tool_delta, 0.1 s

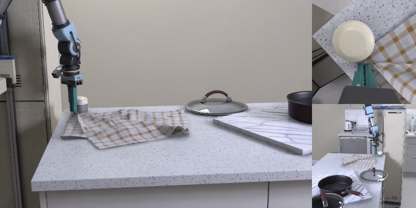R -329 448 1749, 0 100 1, 79 0 -61, 2. Camera 477, 0 24 97, 100 1 0

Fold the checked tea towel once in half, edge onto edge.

R500500500500500500516
